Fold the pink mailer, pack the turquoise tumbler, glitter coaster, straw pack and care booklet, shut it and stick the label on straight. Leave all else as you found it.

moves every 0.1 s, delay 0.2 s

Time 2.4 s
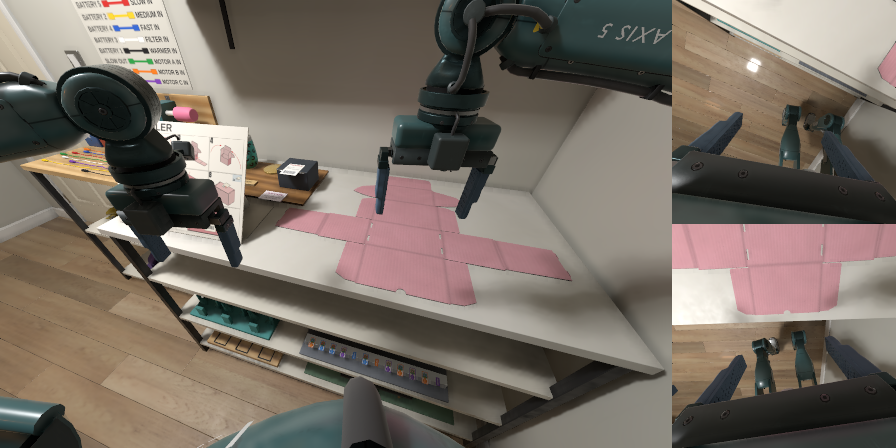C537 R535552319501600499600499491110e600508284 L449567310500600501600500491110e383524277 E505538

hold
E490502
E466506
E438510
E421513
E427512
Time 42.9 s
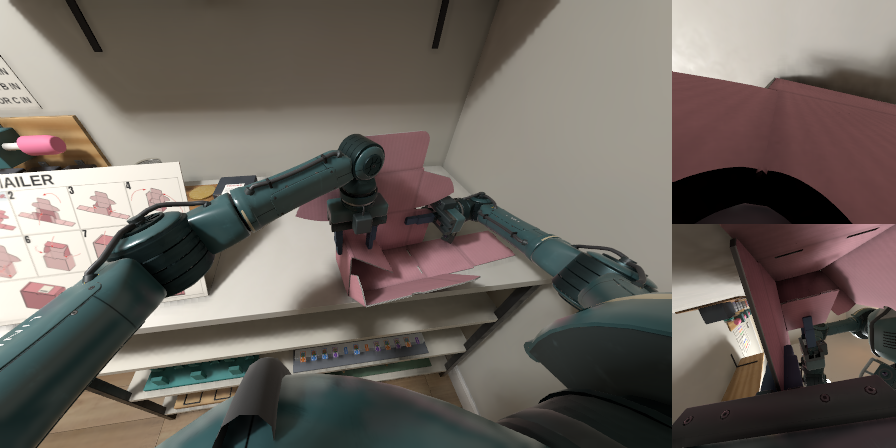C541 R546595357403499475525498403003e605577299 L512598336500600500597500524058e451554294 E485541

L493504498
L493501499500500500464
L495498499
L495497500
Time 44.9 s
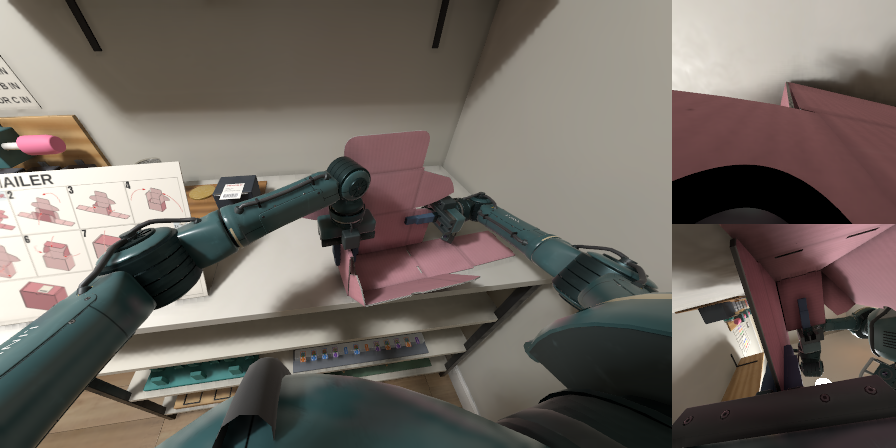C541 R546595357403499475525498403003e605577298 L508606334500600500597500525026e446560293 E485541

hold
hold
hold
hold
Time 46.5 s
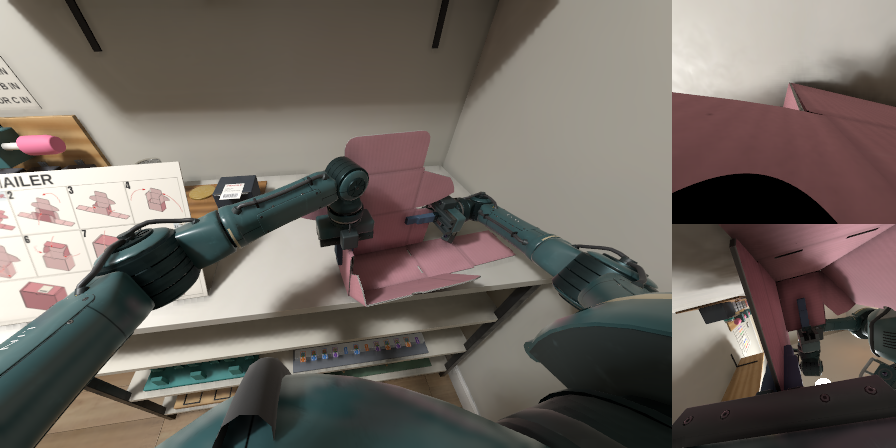C541 R546595357403499475525499403003e605577299 L507606334500600500597500525010e445560293 E485541

L499515500
hold
hold
L500508500499501500515
L500501500
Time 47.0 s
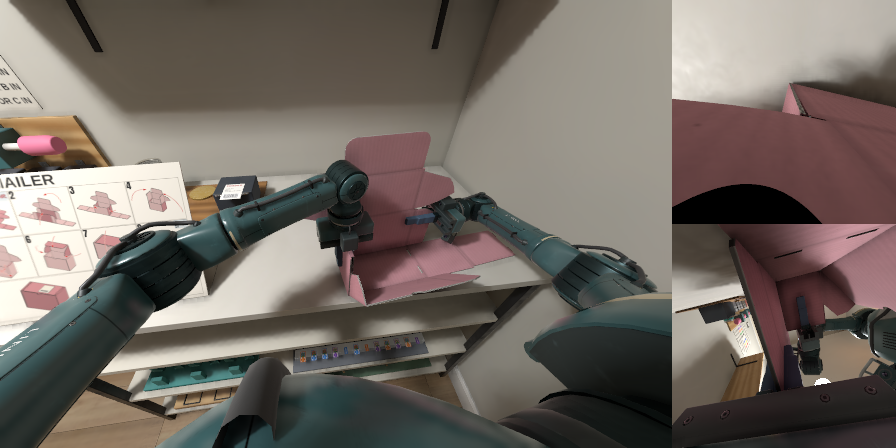C541 R547595357403499475525499403003e605577299 L507607335500600500597500525010e445561293 E485541

L499487500
L499472501500500500500
L500471501
L501481501
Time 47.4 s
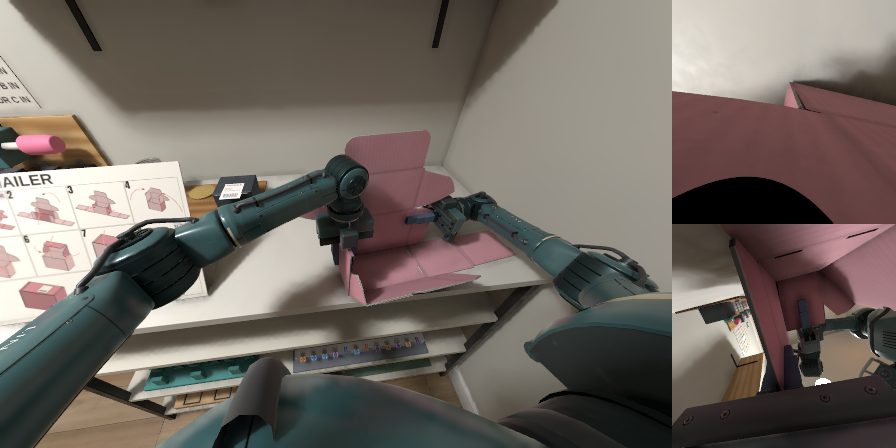C541 R546595357403499475525498403003e605577298 L506603334500600500597500524025e445560293 E485541

L500492501
hold
hold
R499505500500500499530 L500501500500500500476
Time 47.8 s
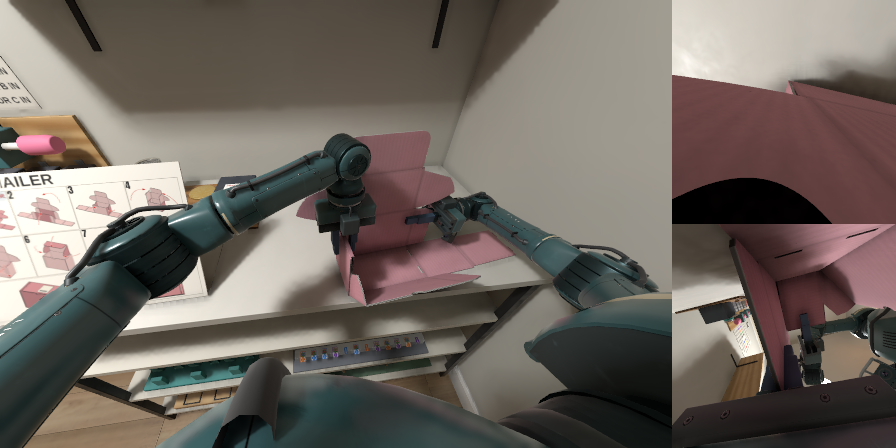C541 R546595357403499475525499403003e605577299 L507596334500600500597500524025e445555294 E485541

hold
hold
hold
hold
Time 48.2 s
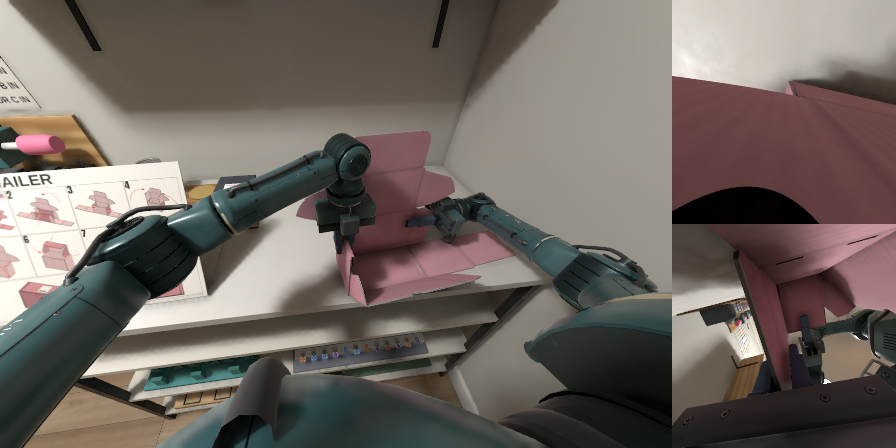C541 R546596357403500475525498403020e605577298 L507596334500600500597500524010e445555294 E485541

hold
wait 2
L497500499
L483500496e481500499
L467499493e465501497
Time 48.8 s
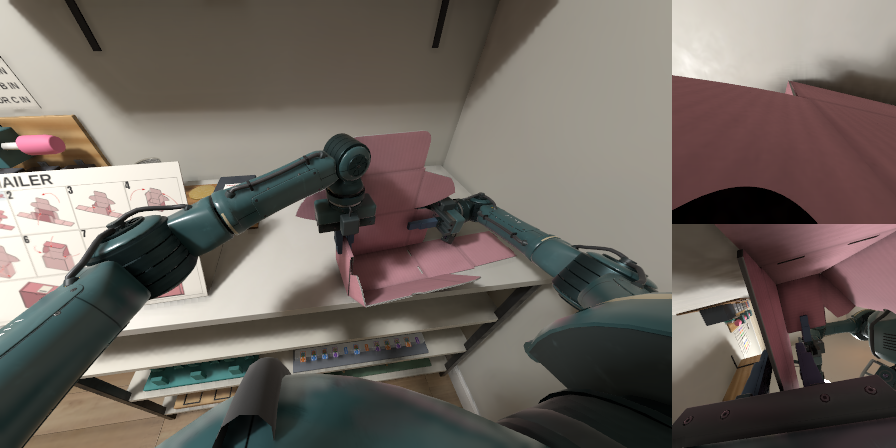C541 R546596357403500475525498403033e605577298 L506596334500600500597500524009e445555294 E485541

R500500500 L457499492e456500494
R498501502 L456499493e456496492
R489503511501503496500 L457499498e460493491
R479506521502505491500 L458500505499501500500
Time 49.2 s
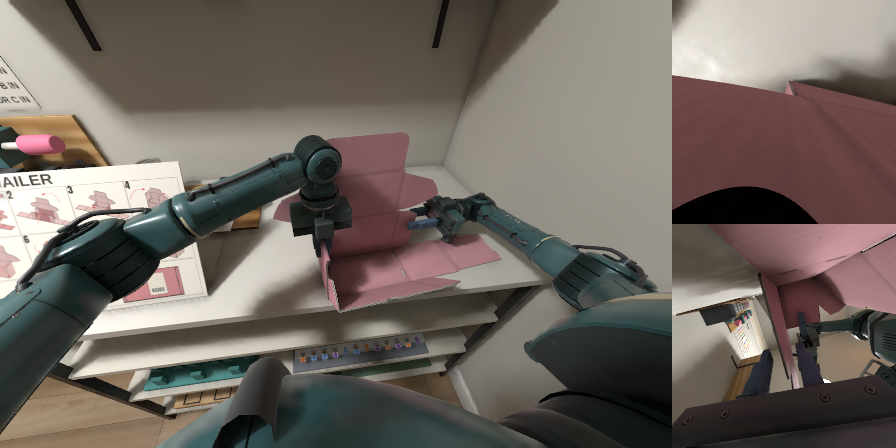C541 R546596357403500475525498403033e605577298 L493596331500600500597500524009e433556293 E485541

R474507526502506489500 L459500513500502500500
R473508527502507488467 L461500520500502500500
R474508527502507488500 L464501524
R474507527503507488500 L466501525500501500500
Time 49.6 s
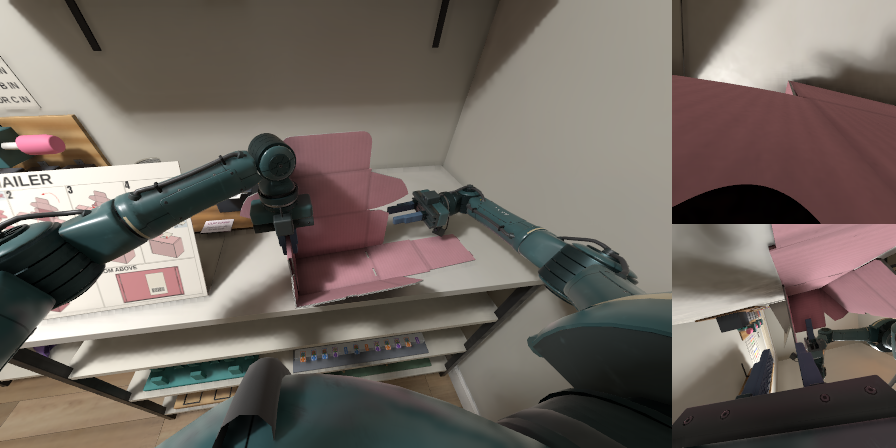C541 R538599365403513481519498402033e601576302 L475595334500600500598500522009e418554289 E485541

R474508527503507488500 L472501521
R476507525502507489500 L480501516
R486504516501504493500 L490501508
R495502506 L496501503
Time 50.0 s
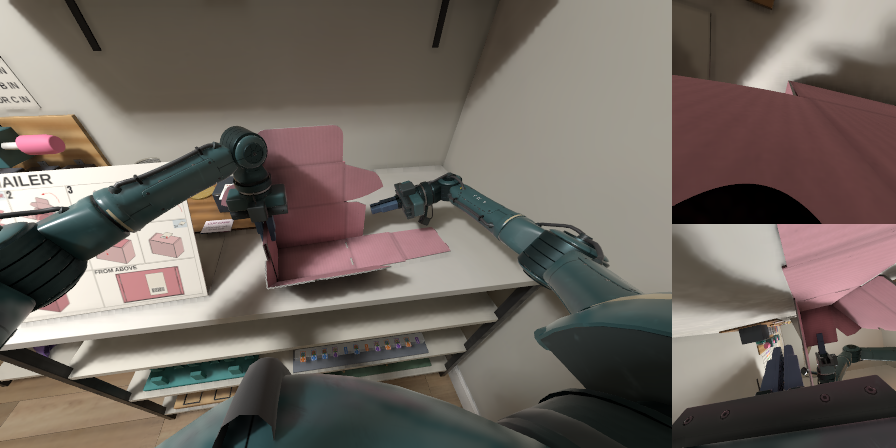C541 R526602377405530491509500400000e595574308 L462596343500600499598500521009e414553287 E485541

L499501500500501500500
L500501500
L501501500500500500500
hold
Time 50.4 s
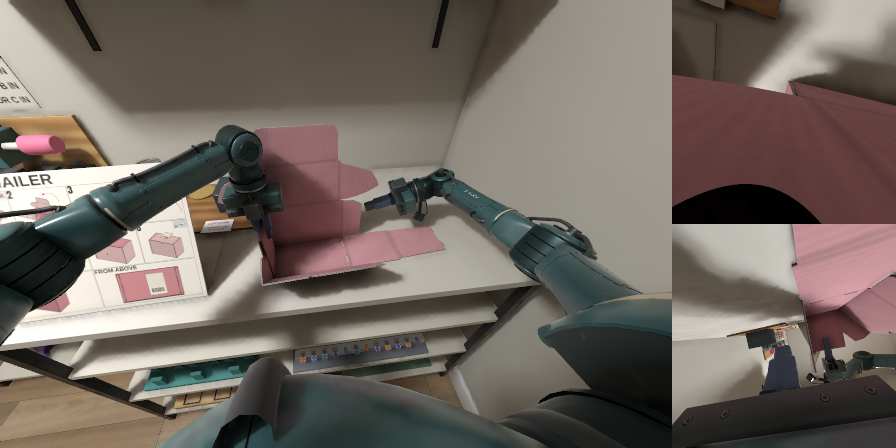C541 R524603379406534493507500400000e591573310 L460596345500600500598500520009e414552287 E485541

hold
hold
L500501500
hold
R500500499
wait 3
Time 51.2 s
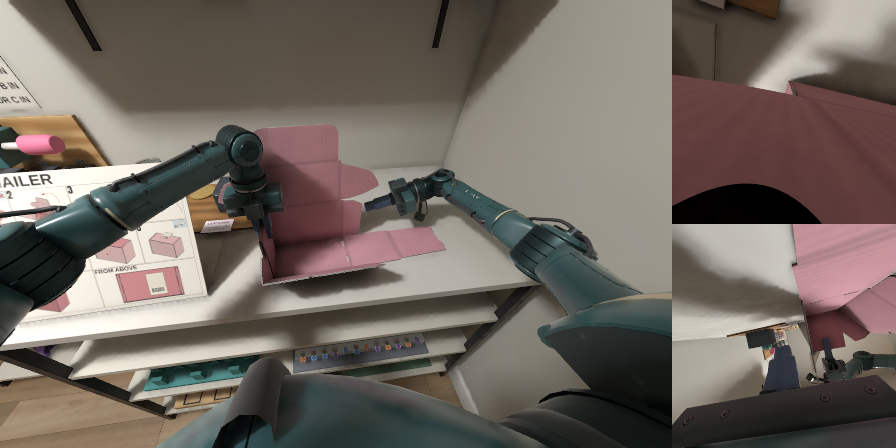C541 R524603379406534494507500400000e592573310 L460596345500600500598500520009e414552287 E485541

R493513497500501500500
R485524494
R480523490
R480513488
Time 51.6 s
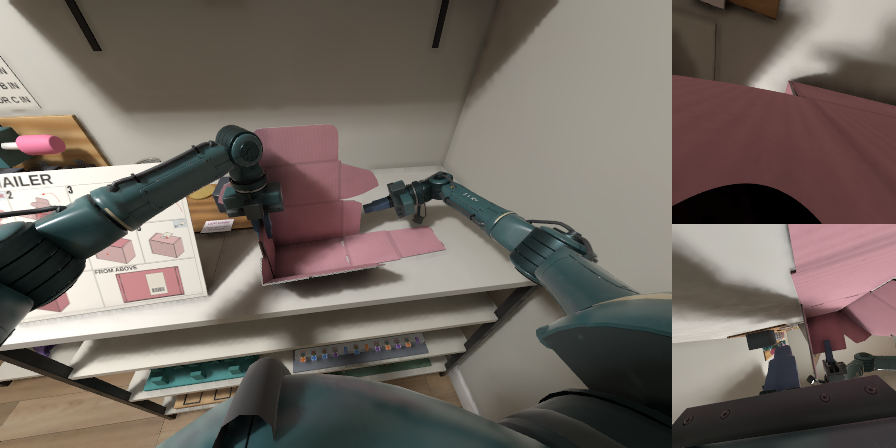C541 R522606378406534494506500400000e592574310 L460596345500600500598500520009e414552287 E485541

R485507482e512504490
R491504477e519502487
R494502474e521501485
R492500474
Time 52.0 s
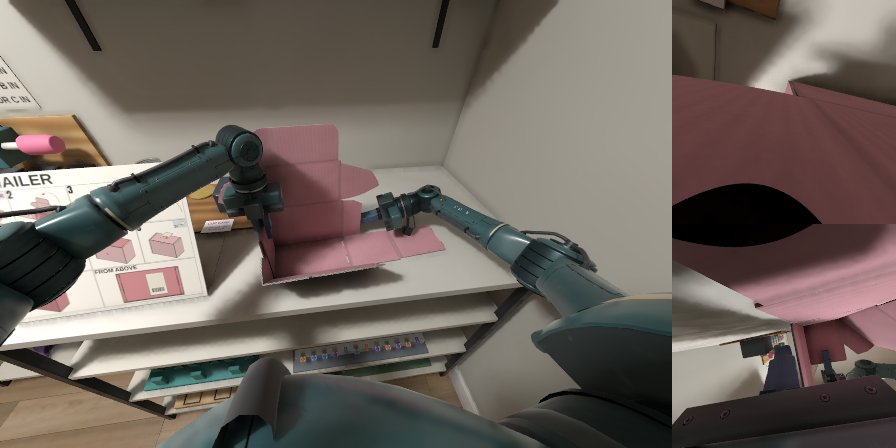C541 R515612372406534495506500400000e592578307 L460596345500600500598500520009e414552287 E485541

R486500475
R479501477
R475501484
R473501491500501500500
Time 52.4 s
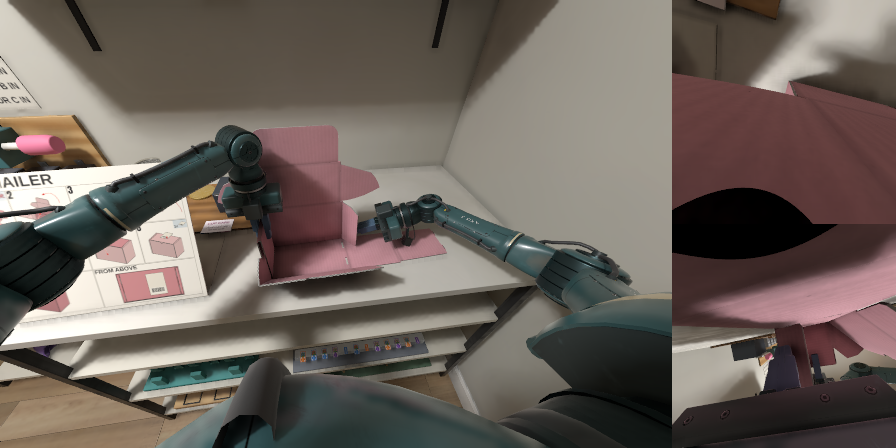C541 R511612362406534495505500400000e600578302 L460596345500600500598500519009e414552287 E485541

R471500499500507500500
R472500504500512501500
R482500504500510501500
R495500502
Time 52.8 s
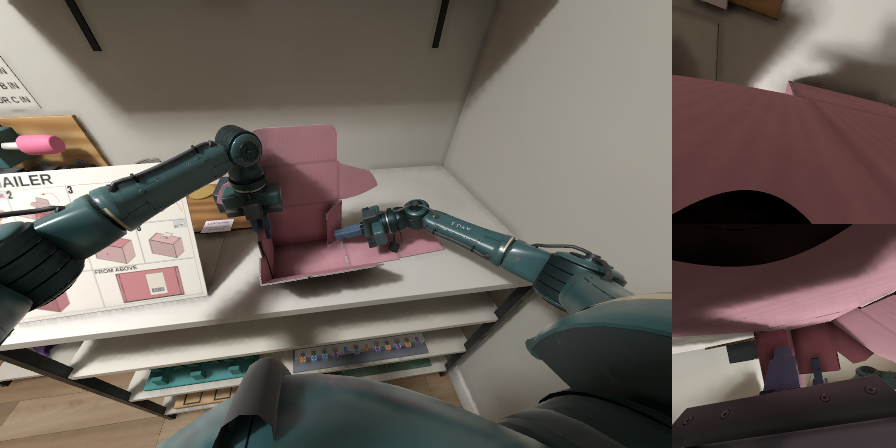C541 R501612360406535502498500400000e599580301 L460596345500600500598500521009e414552287 E485541

R515500498500497500500
R532500495500493500500
R542500497500491500500
R543498499500491500500
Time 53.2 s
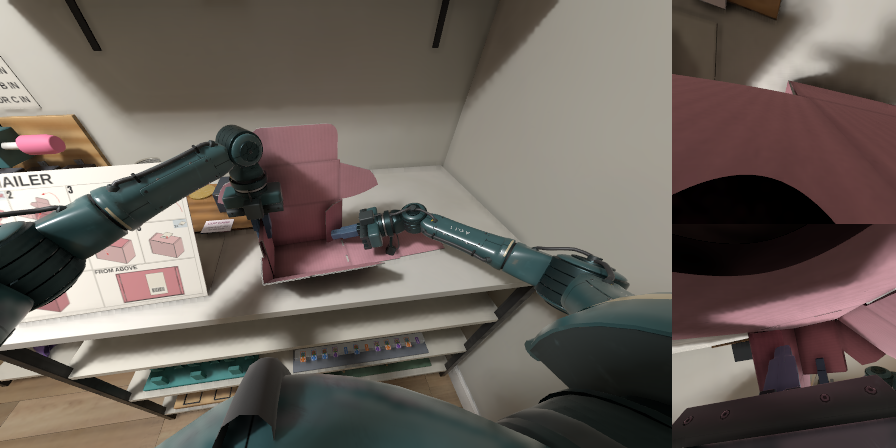C541 R502612359406534504496500400000e600580300 L460596345500600500598500521009e414552287 E485541

R544492497500494498500
R545485491500498495500
R539482478500501493500
R530483466500501491500
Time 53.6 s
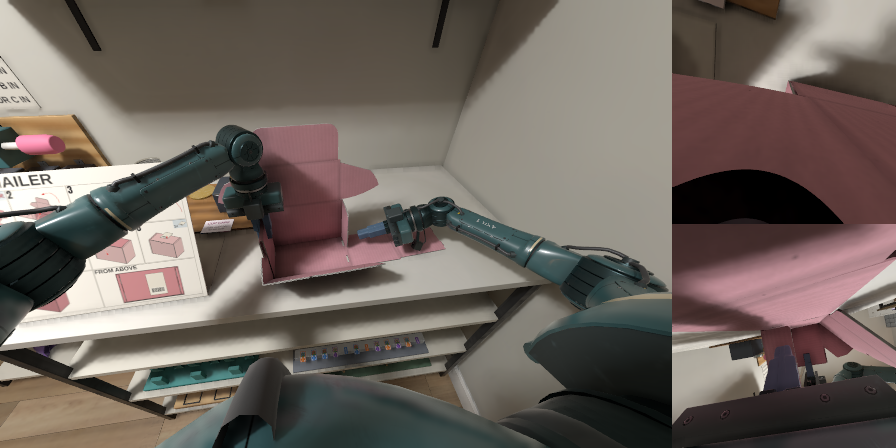C541 R521610358407536495505500400000e606577297 L460596345500600500598500521009e414552287 E485541

R520486457500501490500
R514487453500501489500
R510488451500501490500
R509489450500501490500
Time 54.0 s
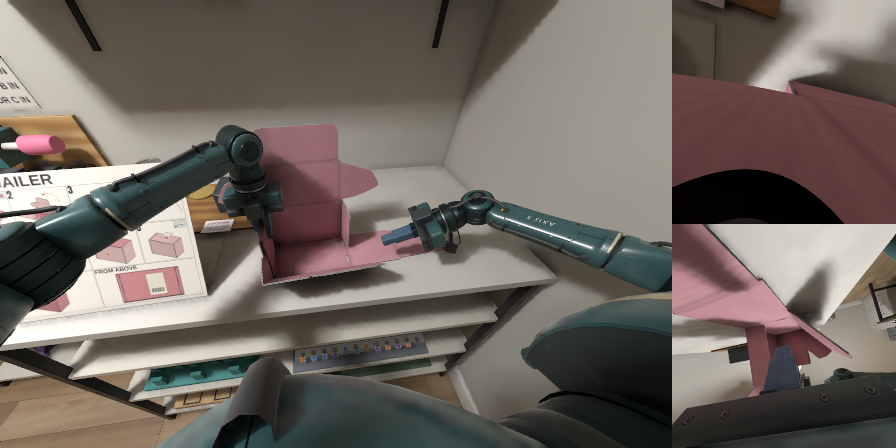C541 R532603346412547497503500400000e621563286 L460596345500600500598500521009e414552287 E485541

R507489449500501490500
R501490451500501490500
R485494459499501489500
R468498469499500490500
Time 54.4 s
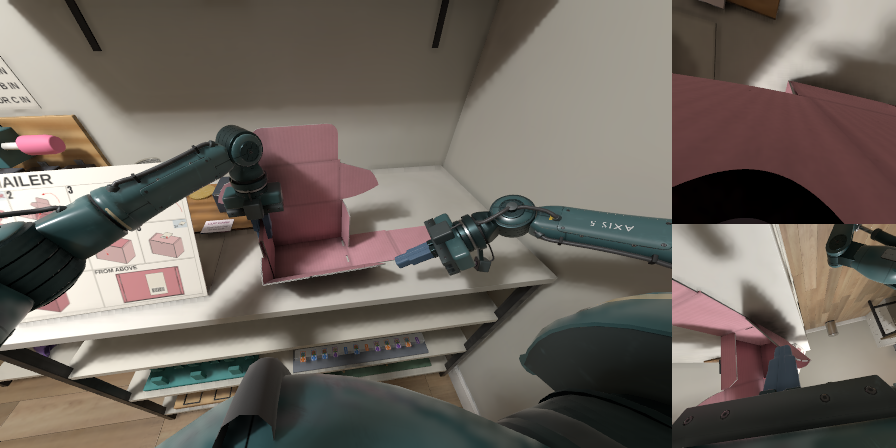C541 R536598322421561500501501400000e630544273 L460596345500600500598500521009e414552287 E485541

R456500480
R451502489e482551535
R449503493500501500500e473554539
R448503493
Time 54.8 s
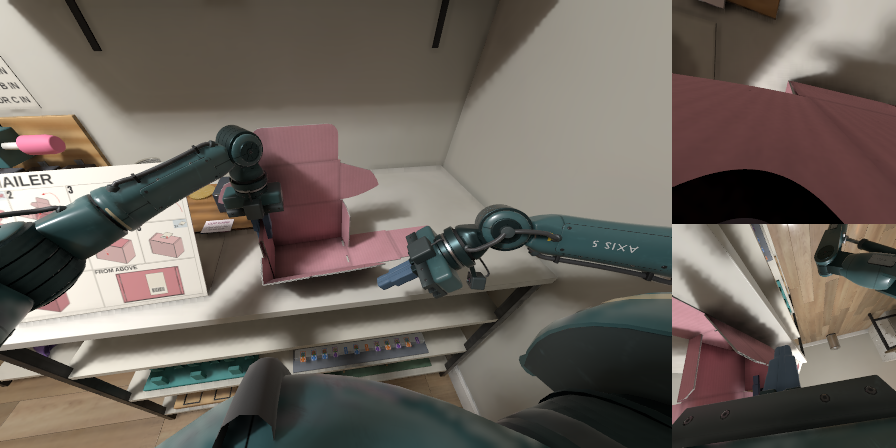C541 R522597310428569500501500400000e630547275 L460596345500600500598500521009e414553287 E485541

R448504493
R448504494
R448505495
R451504498
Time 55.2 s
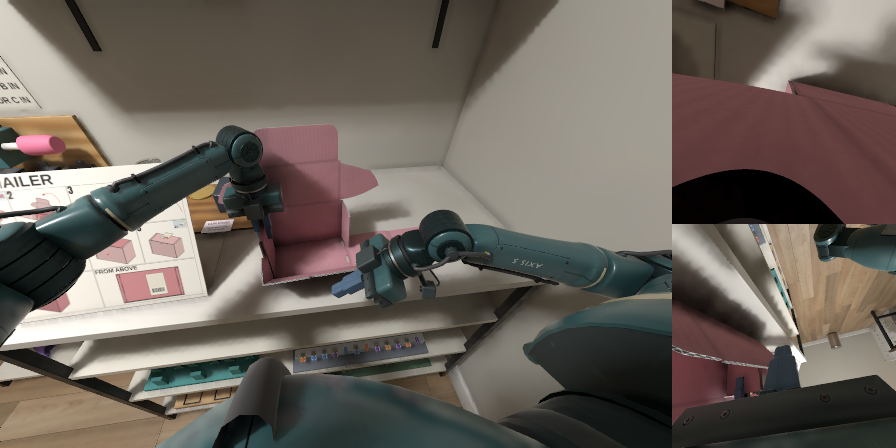C541 R500598307428569500500500400000e615569292 L460596345500600500598500521009e414553287 E485541

R468499508500502500500
R485494519500505500500
R495489526500509500500
R496486529500511500500
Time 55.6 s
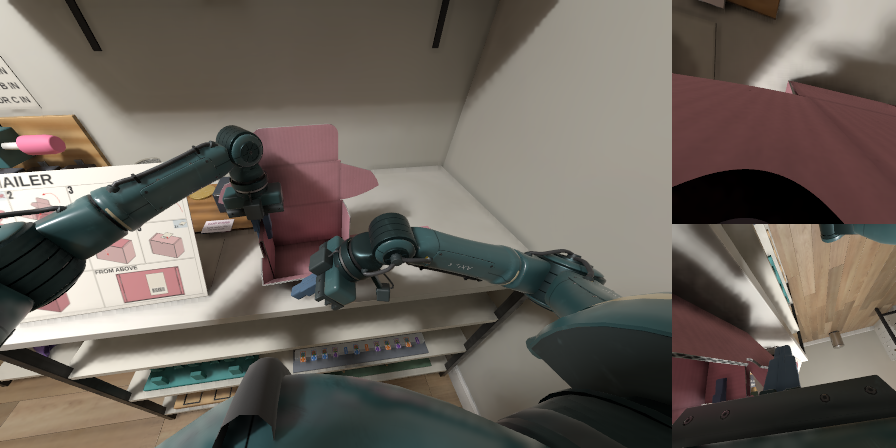C541 R483599308428570502498500400000e595582303 L460596345500600500598500521009e414553287 E485541

R495487531500513500500
R494490530500513500500
R494493530500513501500
R495495528500512501500
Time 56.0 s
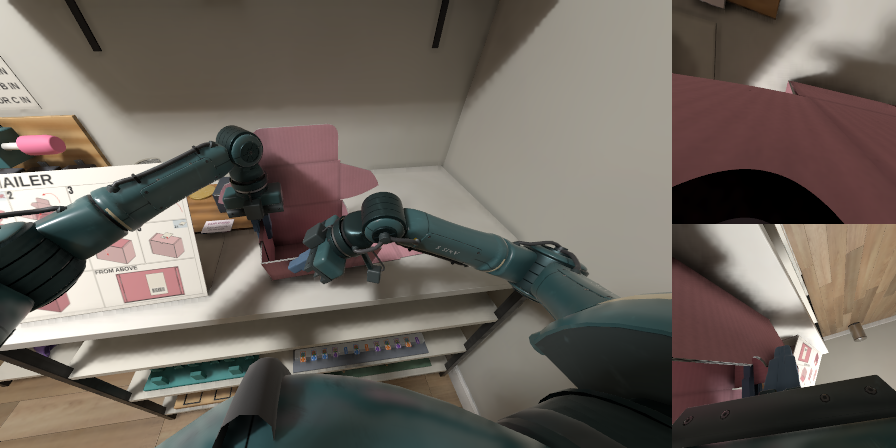C541 R481594320430570513481500402000e591581306 L460596345500600500598500521009e414553287 E485541

R497498520501509500500
hold
hold
R500500501
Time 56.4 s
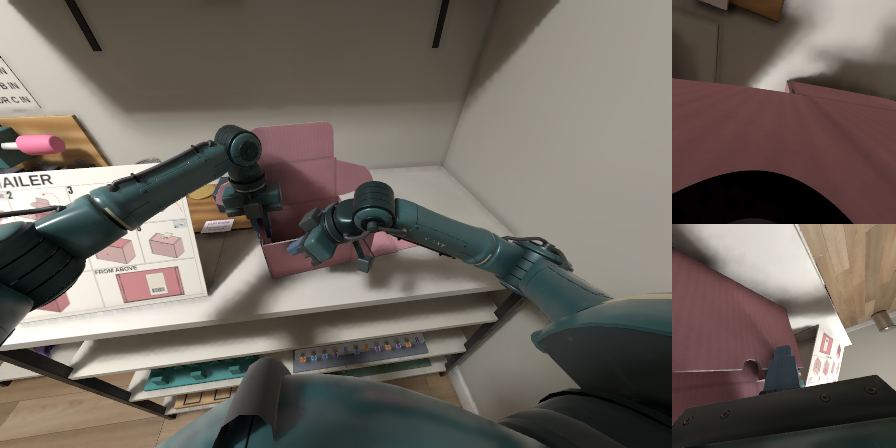C541 R479592329432570523468500405000e587581309 L460596345500600500598500522010e414552287 E485541

R502500499500500500500
R514501492e516495495
R527502485
R535506486
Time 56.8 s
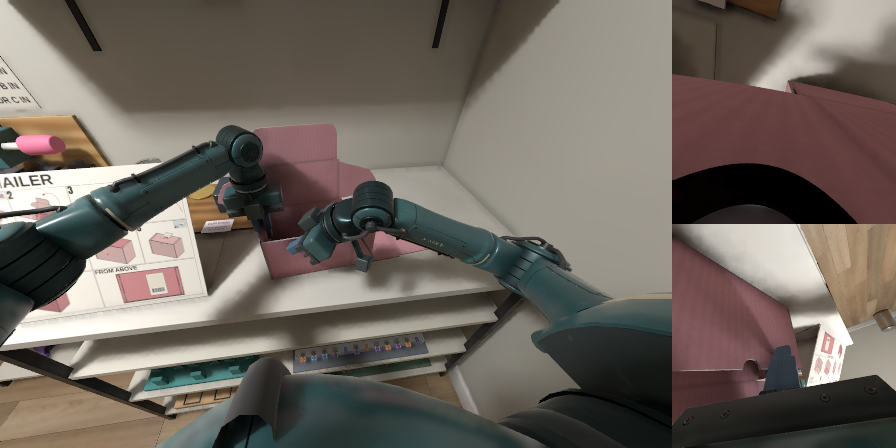C541 R480592329432569523468500405000e586581309 L460596345500600500598500521009e414553287 E485541

R535509493500499501500
R535512499500494504500
R534513501500490508500
R534512503501488511500
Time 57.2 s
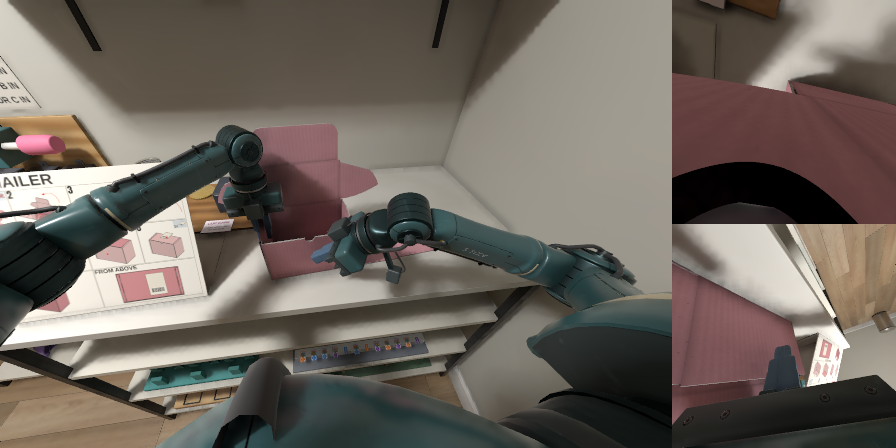C541 R494595325431569523469500405000e601577302 L460596345500600500598500521009e414552287 E485541

R534511503501487512500
R533510504501487511500
R532510504502487511500
R531513506502487511500
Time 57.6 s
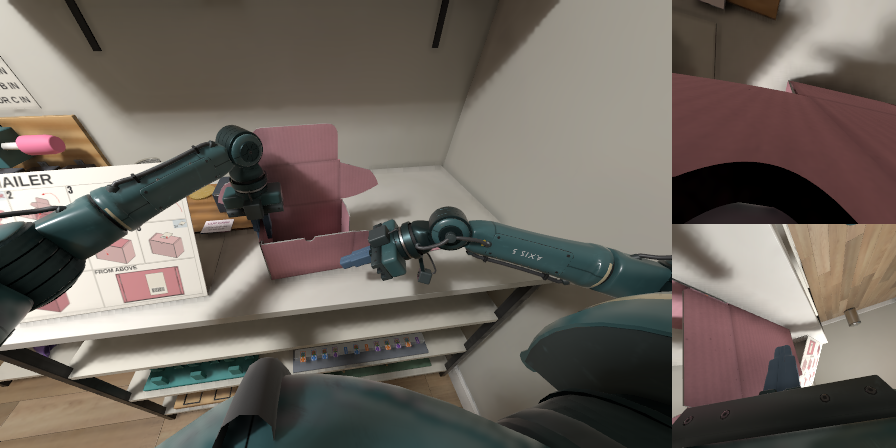C541 R508600326418557509486497401000e619568287 L460596345500600500598500521009e414552287 E485541

R529516509502486512500
R522519514502486512500
R514520519501486512500
R502516523501490508500
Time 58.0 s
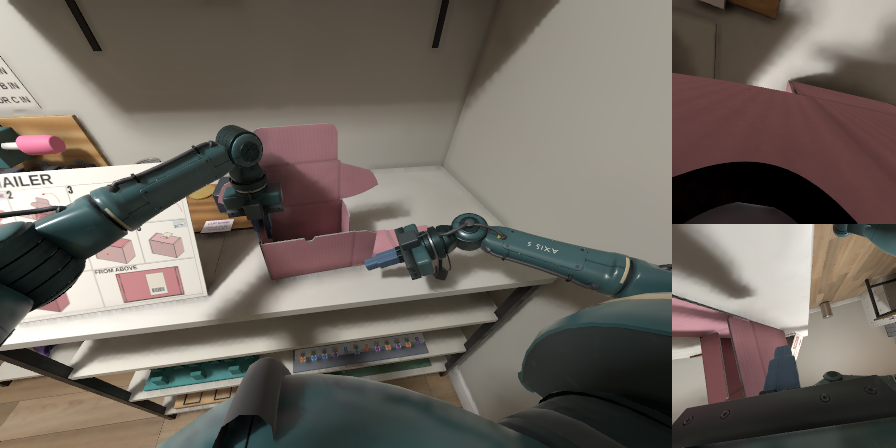C541 R521606329410543494506498400000e623566280 L460596345500600500598500521009e414553287 E485541

R492509526501495503500
R486504526500497500500
R484501526
R479500522500498500500
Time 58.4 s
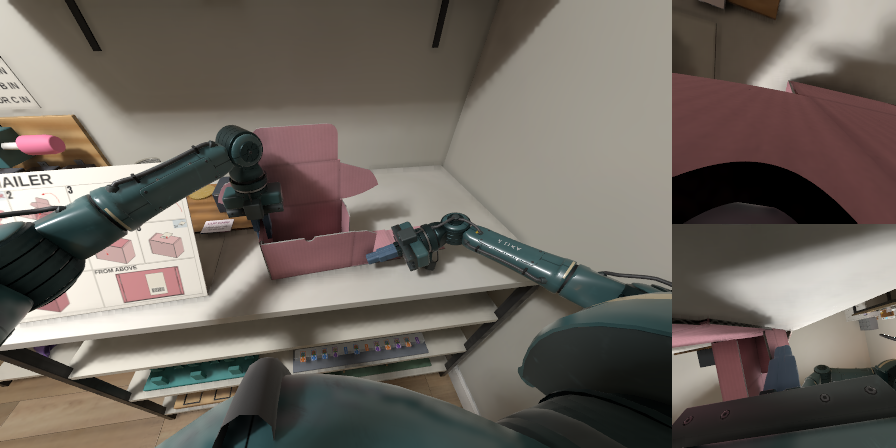C541 R521612339407534483518500402000e615579285 L460596345500600500598500521009e414552287 E485541

R473500516500498500500
R469500507500498500500
R469501499500498499500
R471500490500492500500
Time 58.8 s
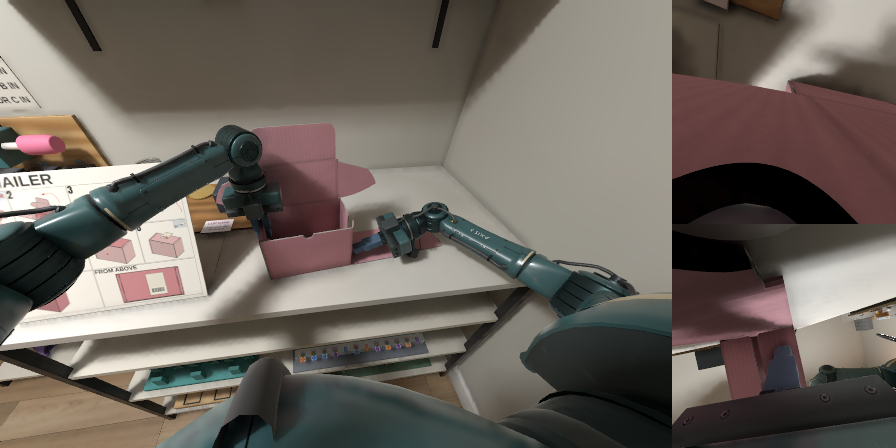C541 R513612346408534479522500402000e604584294 L460596345500600500598500522009e414552287 E485541

R475500485501486500500
R484500487501489500500
R495500494
R511500507500503500500
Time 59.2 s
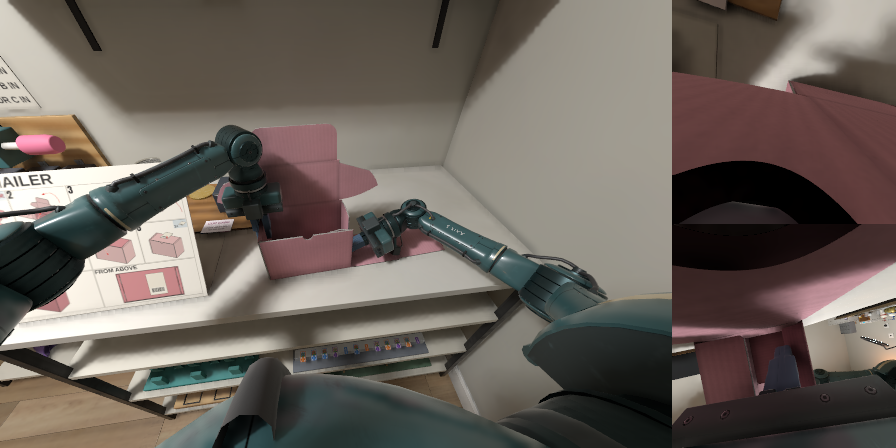C541 R502612343412534467535500406000e596586299 L460596345500600500598500520009e414552287 E485541

R525500518500507500500
R535501521499509500500
R537500519500509500500
R535493516504503498500
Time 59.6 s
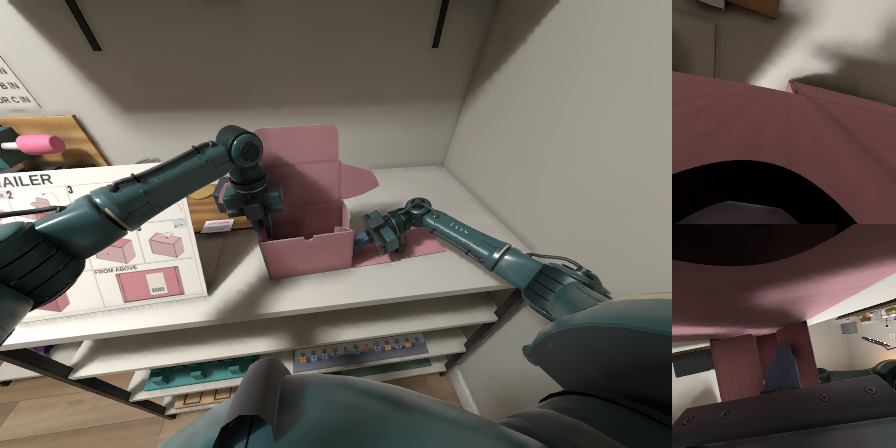C541 R509612347410534472530500405000e597585299 L460596345500600500598500520009e414552287 E485541

R531485515508496495500
R529483515512492493500
R530484515513491492500
R532486514514490492500
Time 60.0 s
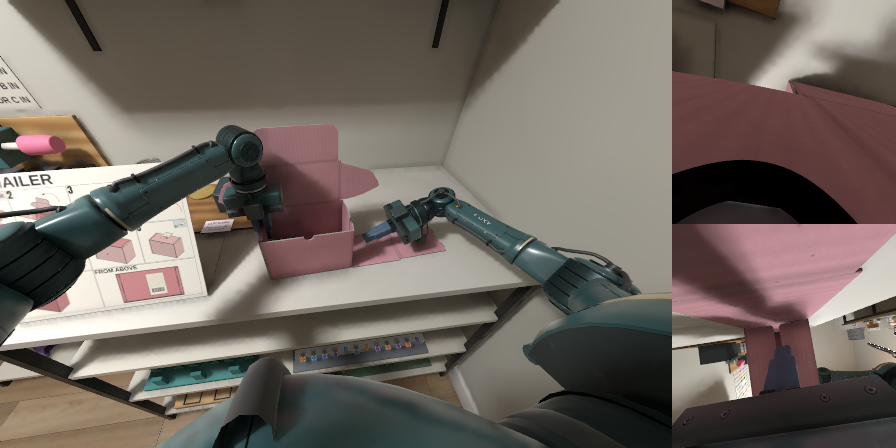C541 R523608354412540476529506404000e602581298 L460596345500600500598500520009e414552287 E485541

R534488514514489491500
R535493512514489491500
R537495512515490492500
R538499510515490492500
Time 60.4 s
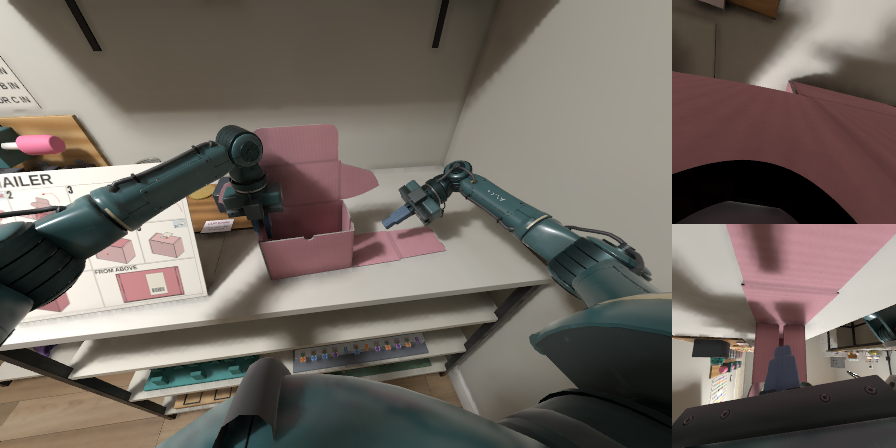C541 R537602360421555473545521413000e603573303 L460596345500600500598500520009e414553287 E485541

R539501510514490491500
R539502509514490491500
R539502509514490492500
R540502510514490492500
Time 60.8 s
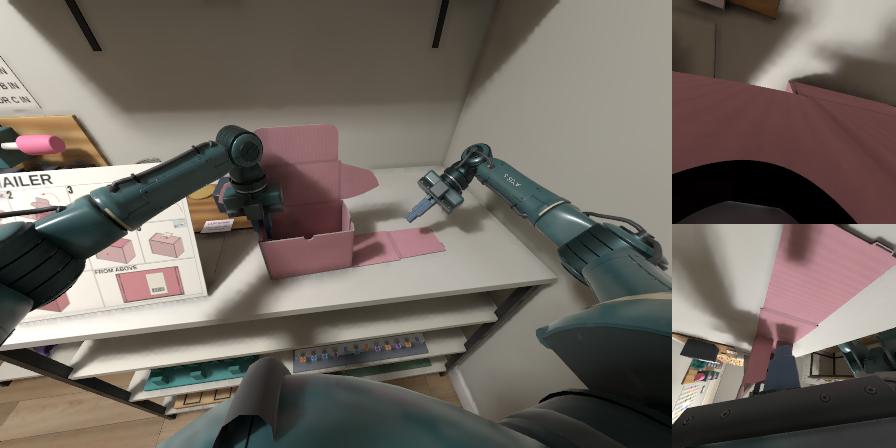C541 R553602364432569475560532426000e605567304 L460596345500600500598500520009e414553287 E485541

R539502510514490491500
R539502510515490491500
R538502510514490491500
R532501509511491493500
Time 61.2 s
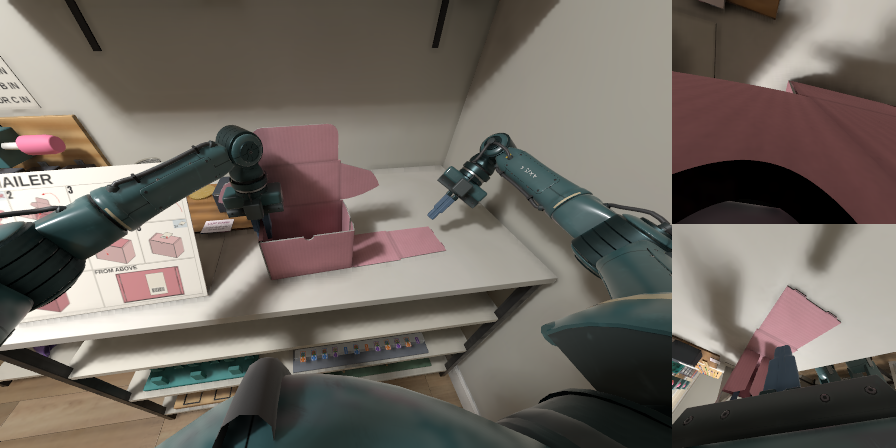C541 R570602368445581482574538444000e607563304 L460596345500600500598500520009e414552287 E485541

R523501507508494495500
R512501504505497497500
hold
R500500500
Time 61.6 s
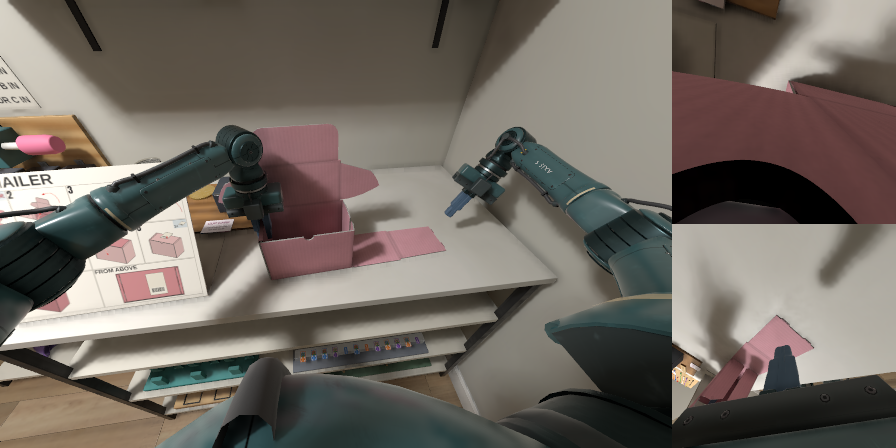C541 R581603371453587488582538458000e609560303 L460596345500600500598500520009e414552287 E485541

R500500500
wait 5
L498500500500500497500
R500503499 L495499500501500494500
R502516495500501500500 L494498499502500493500
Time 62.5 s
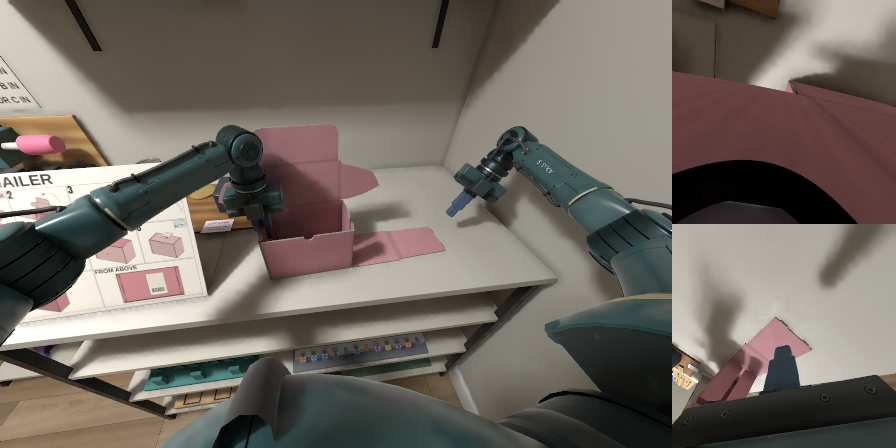C541 R582603371454588489583538459000e610560302 L460596345500600500598500520009e414552287 E485541

R504530491500502500500 L494498499502500493500
R505538489500503500500 L495499499501500494500
R501536490 L496500499500500495500
R487523491 L498500499500500497500
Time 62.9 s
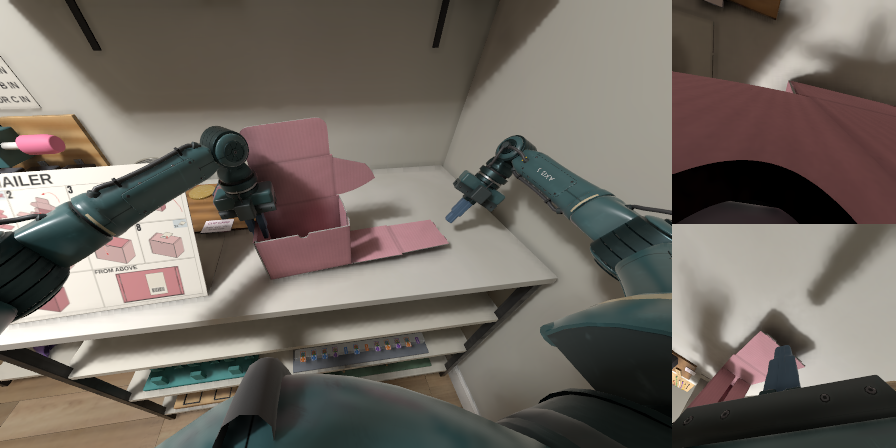C541 R583609369454588490582538458000e611562300 L458595344509600502598491520009e409554284 E485541

R472507492501499500500
R471491494502497500500
R479480495503495501500
R484468497503495501500 L502499501500500501500
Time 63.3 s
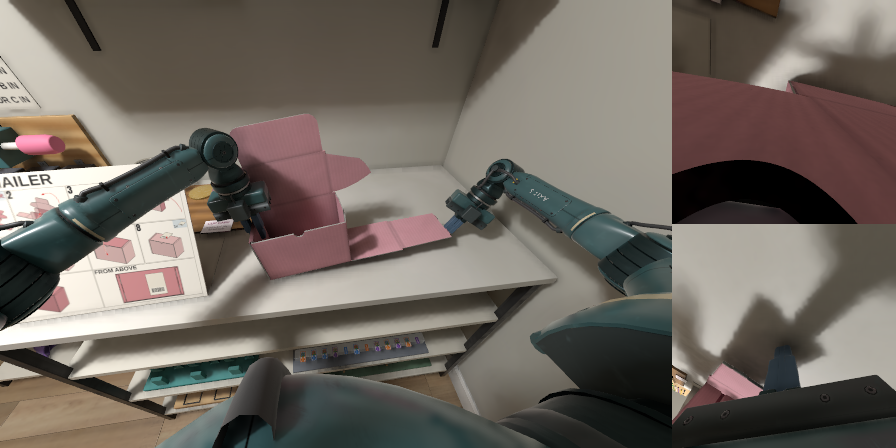C541 R580619366454588490582538457000e613565296 L457595344513599502597487520009e407555283 E485541

R486461497503495501540 L504499501500500503500
R486458495503494501540 L505499501500500505500
R484459494503492501540 L506500501499500506500
R482461493504490501540 L506501501499500506500
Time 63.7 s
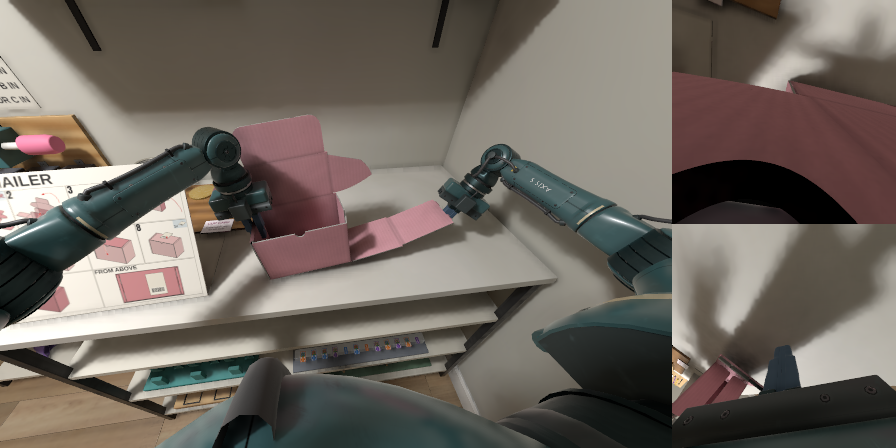C541 R570607364454588491584541465003e615562296 L457595344511599502597489520009e408555284 E485541

R480464493505489501540 L506502501499500506500e512491508
R476467494507488501540 L503501501499500505500e508492505
R472469495507487501540
R469472494507487501540
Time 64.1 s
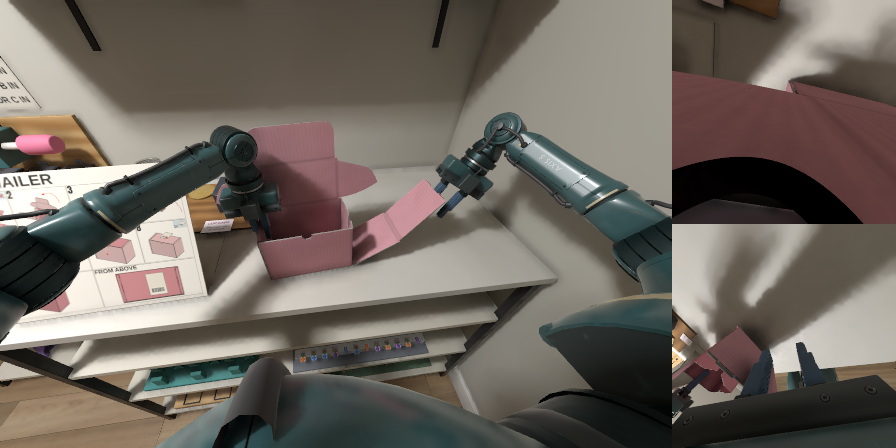C541 R563591361454588491588543479039e614559298 L460596345502600500598498521009e413552286 E485541

R466474494506488502540
R464478494506488502540
R462482495506488501535
R461487495505490501500
